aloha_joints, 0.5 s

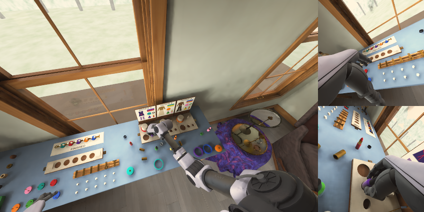R joints 12 -1 79 26 -63 -45, 519 -193 46, 0 1 -100, 77 63 1, 19, tips 15 29 124, 22 63 125, 5 63 125, -12 43 55, -28 40 51. L joints -13 43 124 28 -68 24, 430 400 239, 0 0 -100, -100 0 0, 96, tips 15 12 123, 26 -105 124, 5 -106 125, -16 -106 122, -40 -102 103. Torso joints 584. Base. Camera 219 -43 908, 47 -35 -81, -59 -81 0
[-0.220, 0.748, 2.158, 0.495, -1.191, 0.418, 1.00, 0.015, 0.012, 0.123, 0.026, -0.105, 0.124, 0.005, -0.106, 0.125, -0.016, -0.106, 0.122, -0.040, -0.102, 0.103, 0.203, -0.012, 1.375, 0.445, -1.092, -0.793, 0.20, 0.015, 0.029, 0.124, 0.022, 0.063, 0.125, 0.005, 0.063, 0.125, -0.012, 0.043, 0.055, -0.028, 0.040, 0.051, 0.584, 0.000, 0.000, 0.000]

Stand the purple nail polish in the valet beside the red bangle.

[-0.219, 0.747, 2.158, 0.494, -1.192, 0.417, 1.00, 0.015, 0.012, 0.123, 0.026, -0.105, 0.124, 0.005, -0.106, 0.125, -0.016, -0.106, 0.122, -0.040, -0.102, 0.103, 0.208, -0.009, 1.342, 0.457, -1.069, -0.805, 0.04, 0.016, 0.037, 0.122, 0.022, 0.058, 0.124, 0.005, 0.059, 0.124, -0.012, 0.043, 0.056, -0.027, 0.039, 0.051, 0.584, 0.000, 0.000, 0.000]
